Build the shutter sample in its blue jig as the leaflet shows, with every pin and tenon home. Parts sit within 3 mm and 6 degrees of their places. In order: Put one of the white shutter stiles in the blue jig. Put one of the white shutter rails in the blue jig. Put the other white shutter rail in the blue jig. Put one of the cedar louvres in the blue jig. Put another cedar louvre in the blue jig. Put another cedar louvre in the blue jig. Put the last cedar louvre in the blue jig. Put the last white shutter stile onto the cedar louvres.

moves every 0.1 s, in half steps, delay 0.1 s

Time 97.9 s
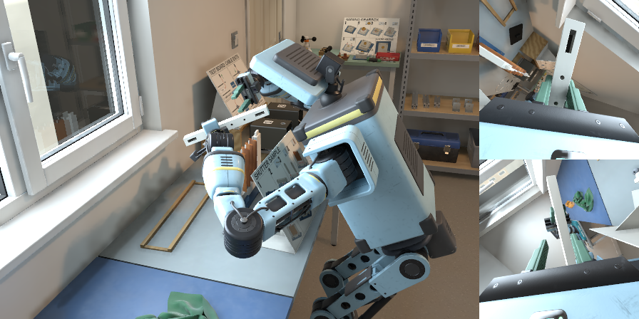C524 R488624639461525412538592509045e558650732 L469635616479512597462407503028e489662495

L503476540516482497500e479562574
L504482527511488499500
L504490514
hold
L500500500
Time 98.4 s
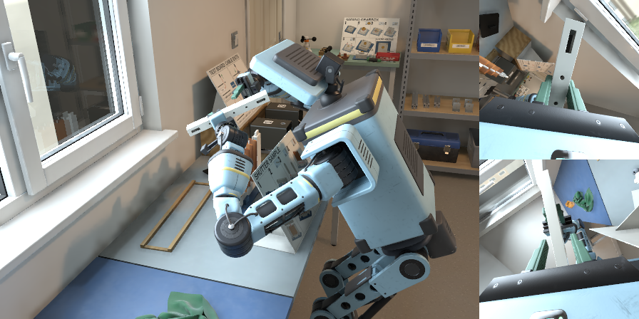C524 R488624639461525412538592509045e558650732 L470630624469502595461408490028e486671507

hold
L500500500502500499500
R498502495
R492502488
R487502477
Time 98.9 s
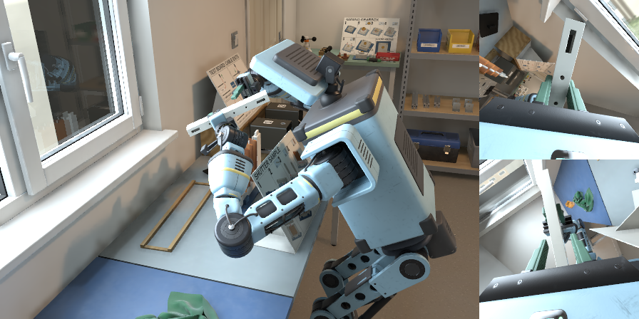C524 R486625637461525412538592509045e557650731 L470630624469502595461408489028e486672507

R482504466501500502500
R476506458
R474506453
R477508454e468490477
R480506461
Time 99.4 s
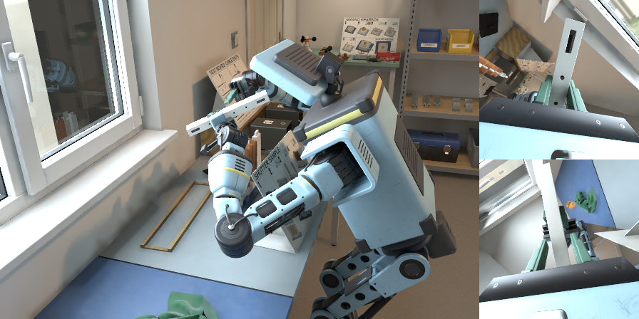C524 R481626626461525412537592510045e548648725 L469630624469502595461408489028e486671507

R486506474
R493506484
R497502493
R499500498
hold
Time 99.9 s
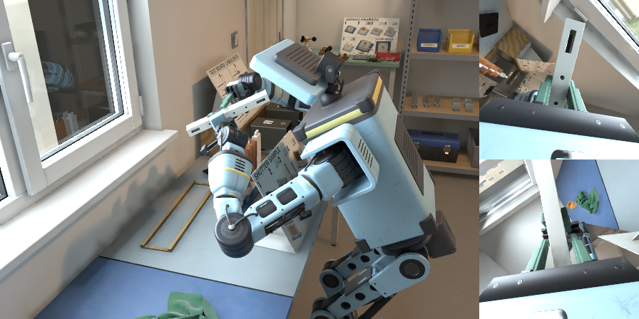C524 R478627622461525412537592510045e545648723 L470630624469502595461408489028e486671507

R502500499500500500471
hold
R500500500
hold
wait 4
L502500499500500500532
